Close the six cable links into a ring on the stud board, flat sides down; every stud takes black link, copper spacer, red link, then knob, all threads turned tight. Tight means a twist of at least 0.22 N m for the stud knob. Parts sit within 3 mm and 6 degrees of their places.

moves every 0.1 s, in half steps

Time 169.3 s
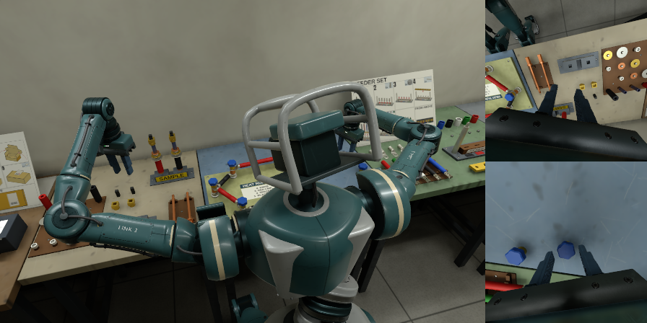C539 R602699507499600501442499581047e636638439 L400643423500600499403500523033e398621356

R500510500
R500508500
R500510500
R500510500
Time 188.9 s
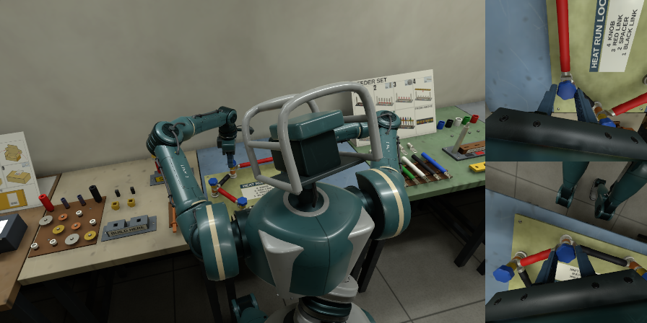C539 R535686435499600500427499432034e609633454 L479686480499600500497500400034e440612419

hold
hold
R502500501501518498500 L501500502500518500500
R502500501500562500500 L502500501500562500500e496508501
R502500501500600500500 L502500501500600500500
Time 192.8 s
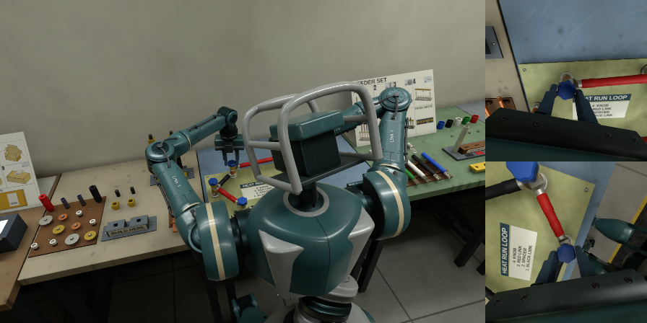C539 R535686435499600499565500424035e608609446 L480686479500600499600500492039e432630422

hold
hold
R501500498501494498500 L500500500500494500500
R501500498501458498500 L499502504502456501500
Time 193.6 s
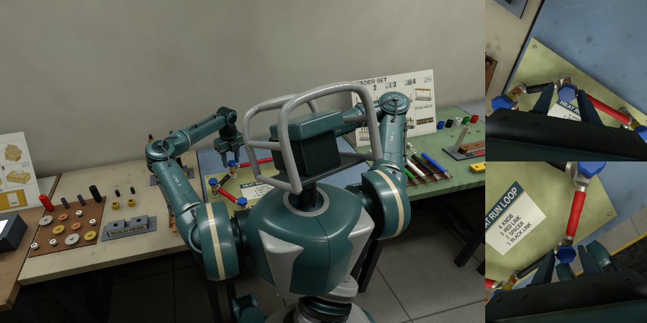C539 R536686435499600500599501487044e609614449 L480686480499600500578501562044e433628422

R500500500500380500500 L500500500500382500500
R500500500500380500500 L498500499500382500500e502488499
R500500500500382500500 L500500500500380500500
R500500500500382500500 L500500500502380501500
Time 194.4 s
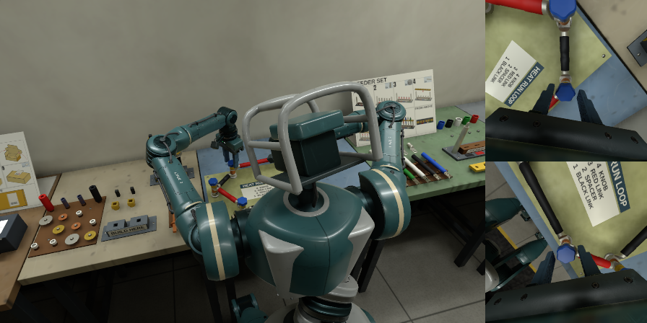C539 R536686435499600500495500600044e609624452 L480686480500600500426500567044e434624421

R500500500500382500500 L500500500500380500500
R502500501500382500500e499514504 L500498500500380500500e509480498
R500502500500380500500 L500500500500380500500
R500500500500380500500 L500500500500382500500
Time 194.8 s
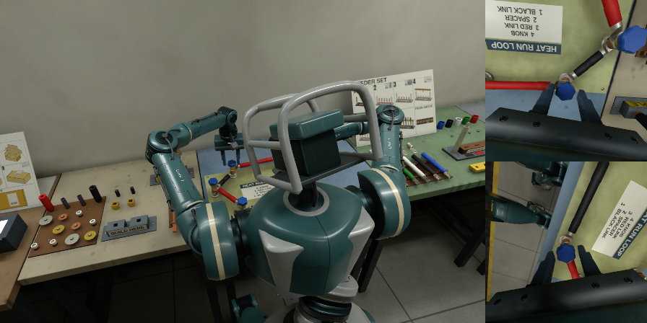C539 R536686435499600500420499561044e610627453 L480686480499600500401499486044e435620421

R500500500501380498500e497514503 L500500500500382500500e511482499
R500500500501382498500 L500498500500380500500
R500500500500382500500 L500498500500380500500e511480497
R500500500498380499500 L500500500500380500500
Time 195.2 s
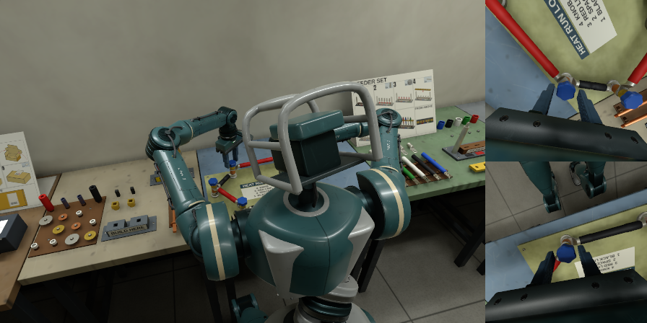C539 R536686435499600500403499478044e609631454 L479686480499600499448499415044e437616420

R500500500500380500500 L502500501500382500500e513480498
R500500500500380500500 L500500500500382500500
R500500500501384498500e498510501 L499500502500384500500e516476496
R499500502501422498500 L500500500500420500500
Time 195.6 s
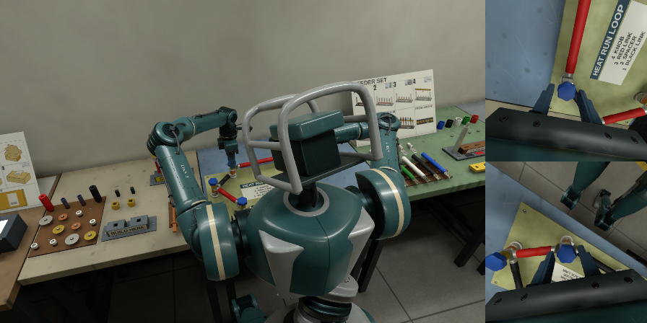C539 R536686435499600500454499411044e609634454 L479686480499600499531499405044e440612419

R500500500500466500500 L500500500502466501500
hold
R500500500 L500500500
R498500499500502500478 L500500500500502500478
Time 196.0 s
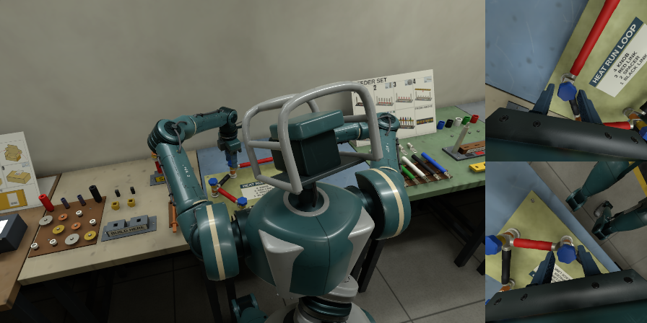C539 R536686435499600500468499405044e609635454 L480686480499600500545500411044e441610419

hold
R500500500
hold
R501500502500504500500 L499500502500502500500
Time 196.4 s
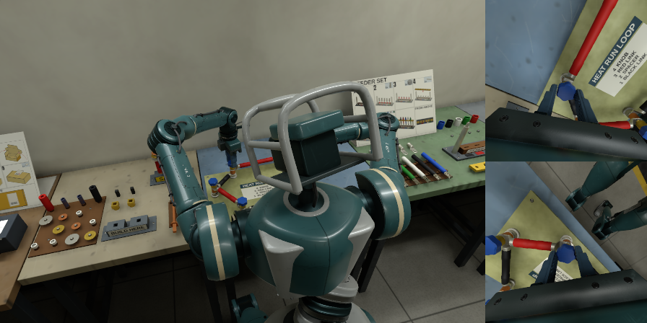C539 R536686434499600500467499405034e609635455 L480686480499600500544500410034e441611419

R500500500500536500500 L499500502500538500500
R500500500500580500500 L499500502500584500500
R500500500500606500500e501482496 L500500500500610500500e487518502
R501500502500612500500 L500500500500616500500
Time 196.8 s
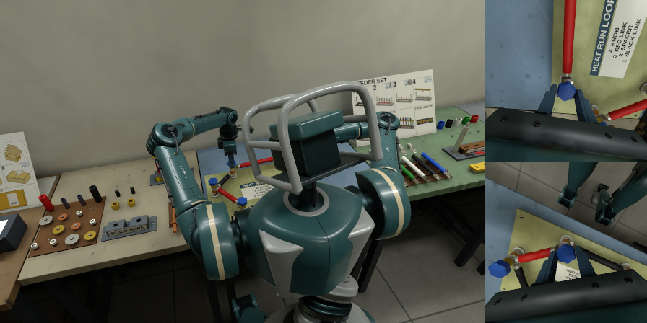C539 R536686434499600499427499432034e609633454 L480686480499600500496500400034e439613419

R501500502500612500500 L498500499498616499500
R501500502502612501500 L498500499498616499500e491518503
R501500502502612501500 L498502499500616500500
R501500502502612501500e502478494 L498502499500616500500
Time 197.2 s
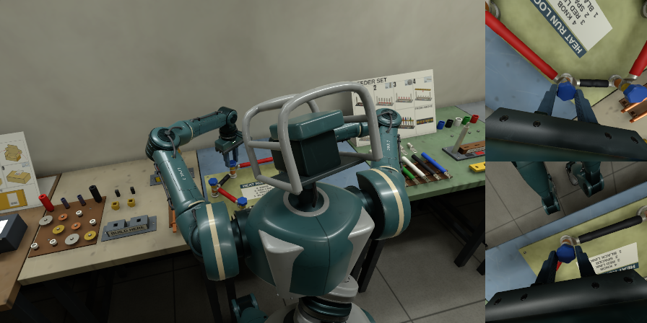C539 R536686434499600499400499506034e609630454 L480686480500600500422500437034e436618420

R501500502500612500500 L498502499499616502500
R502500501502612501500 L499502498499616502500e493514502
R502500501502614501500 L497502497500616500500
R502500501500612500500 L497502497500616500500e495512503
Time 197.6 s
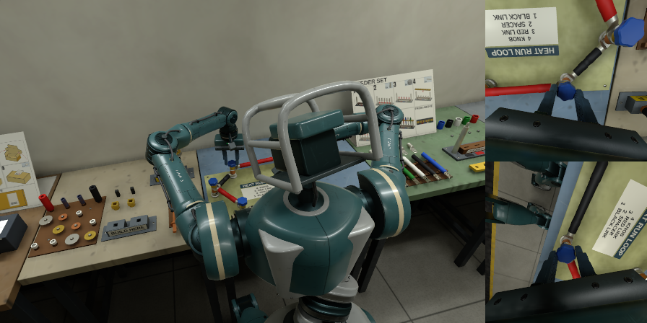C539 R536686434499600499437500577034e609626453 L480686480500600500401500517034e435621421

R502500501500612500500 L497502497499616502500
R502500501502612501500e502478492 L496502499498616501500
R502500501501612498500 L496502499498616501500
R502500501501612498500 L496502499499616502500e494510498
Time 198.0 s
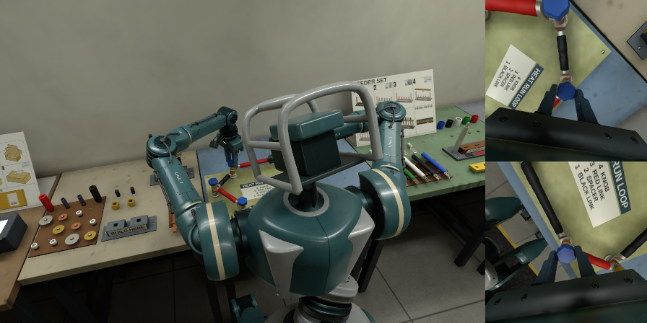C539 R536686435499600499514501599034e609623452 L480686480500600500448500586034e434625421

R502500501501612498500 L496502499500616500500
R502500501500612500500e498476493 L494502498500616500500e498510499
R500500500501612498500 L494502498499616502500
R500500500501612498500 L494502498499616502500
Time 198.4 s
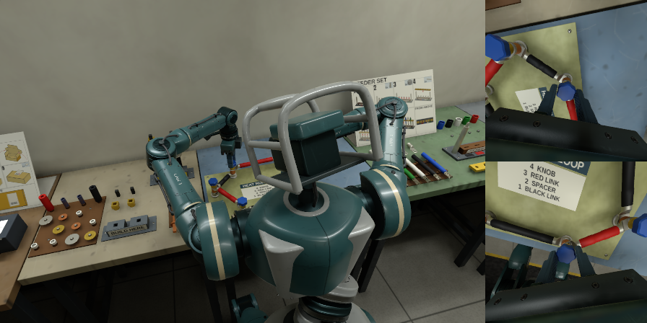C539 R536686435499600499582501558034e609618450 L480686480500600500530500595034e433627422

R502500501500612500500 L496502499500616500500e494510498
R500500500500612500500 L496502499500616500500
R500500500501612498500e495474490 L496502499500616500500e496506501
R500500500500610500500 L496502501500614500500
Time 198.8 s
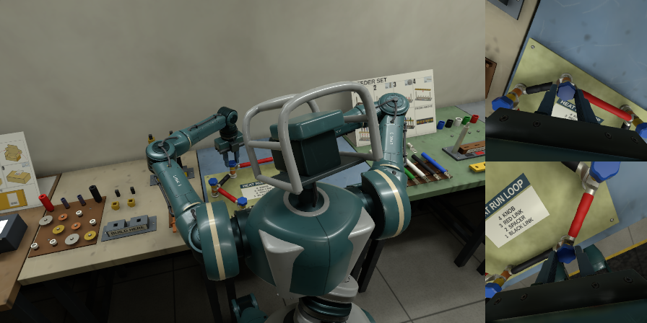C539 R536686435499600500598501480034e609614449 L480686480500600500592501540034e433629422

R500500500500576500500 L496502501500578500500
R500500500500532500500 L496502501500532500500
hold
hold
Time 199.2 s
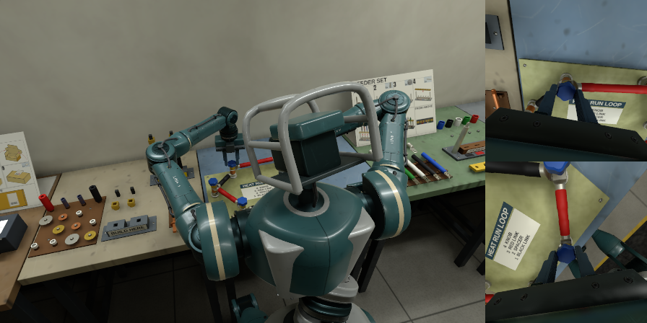C539 R536686435499600500585501448034e608612448 L480686480499600500600501506034e433630422

L500500500500500500500
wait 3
R500500500500500500510 L500500500500500500510
hold
hold
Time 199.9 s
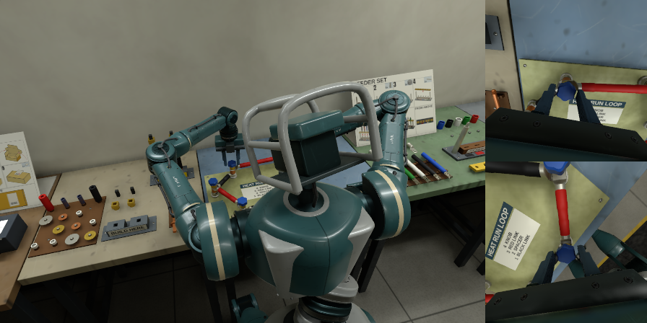C539 R536686435499600500585501448044e608612448 L480686480499600500600501506044e433630422

L500500500
L500500500500498500500
R500500500500470500500 L498500499500468500500
R500500500500422500500 L498502499500422500500
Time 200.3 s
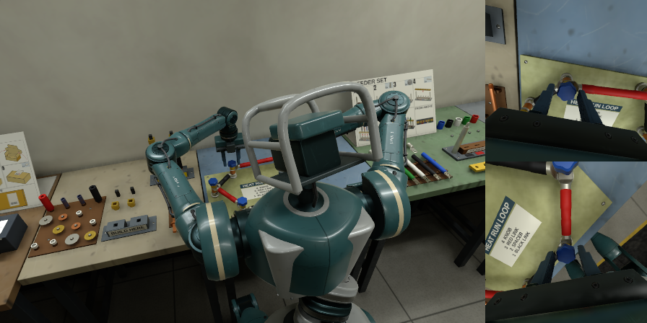C539 R536686435499600500592501462044e608613448 L480686480499600500598501522044e432630422

R500500500501392498500 L498502501500392500500e501490498
R499500502501382498500 L498502499500382500500
R500500500500380500500 L500498500499380502500
R500500500500382500500e505520506 L500500500499382502500e504488499
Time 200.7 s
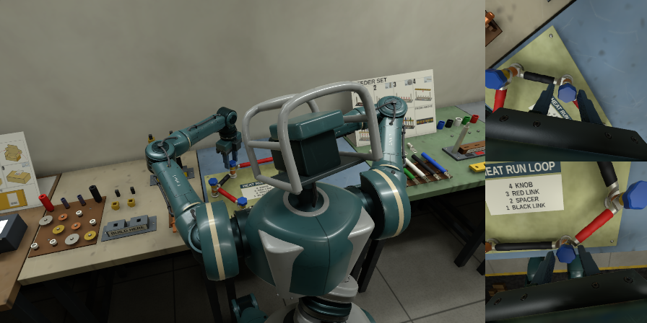C539 R536686435499600500589501546044e609618450 L479687480499600499547501588044e432629422

R502500501500382500500 L502500501500382500500
R500500500500382500500 L500500500502382501500
R500500500500380500500e500518506 L500500500500380500500e503486497
R500500500500380500500 L500500500500380500500
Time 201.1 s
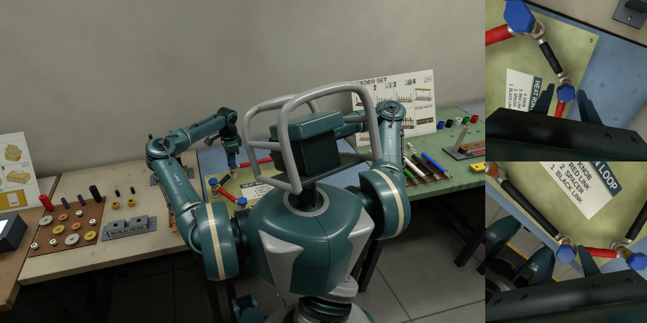C539 R536686435499600500523500597044e609622451 L480687480499600500463500593044e433626421

R500500500500380500500 L500498500500380500500
R500502500500382500500e500518506 L500500500500380500500e505484497
R500502500501382498500 L500500500500380500500
R500500500501380498500 L500500500500382500500
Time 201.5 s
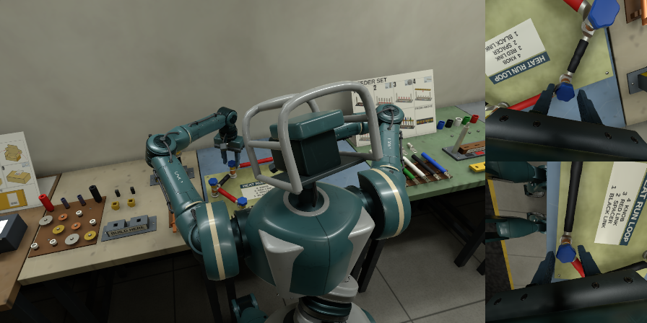C539 R536686435499600500440500580044e609626453 L480686480500600500405500531044e434623421

R500500500498380499500e499516504 L500500500500382500500e509484498
R500500500498380499500 L500500500500380500500
R500500500500382500500 L502498501500382500500
R500500500500382500500e499514504 L502500501500382500500e509482498
